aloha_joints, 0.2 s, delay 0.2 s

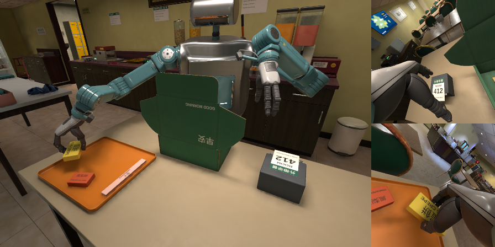R joints 40 59 -17 86 25 -93 73, 512 -588 69, 0 0 -100, 31 -95 0, 47, tips 15 14 125, 21 75 125, 4 76 125. L joints 81 25 -49 117 46 -115 62, 513 113 237, 0 0 -100, -100 0 0, 96, tips 15 12 123, 21 -106 124, 4 -106 125. Torso joints 247. Base. Camera 1081 -126 458, -89 -3 -45, -2 100 -3
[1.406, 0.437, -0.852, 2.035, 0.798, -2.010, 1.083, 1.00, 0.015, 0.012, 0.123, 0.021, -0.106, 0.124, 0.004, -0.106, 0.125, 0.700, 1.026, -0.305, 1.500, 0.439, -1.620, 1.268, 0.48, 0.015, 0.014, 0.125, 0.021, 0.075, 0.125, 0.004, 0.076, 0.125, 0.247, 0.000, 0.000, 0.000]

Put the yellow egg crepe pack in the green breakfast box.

[1.407, 0.437, -0.852, 2.035, 0.798, -2.010, 1.083, 1.00, 0.015, 0.012, 0.123, 0.021, -0.106, 0.124, 0.004, -0.106, 0.125, 0.206, 1.320, -0.041, 1.865, 0.705, -1.469, 1.329, 0.33, 0.015, 0.026, 0.124, 0.021, 0.068, 0.124, 0.004, 0.072, 0.124, 0.247, 0.000, 0.000, 0.000]
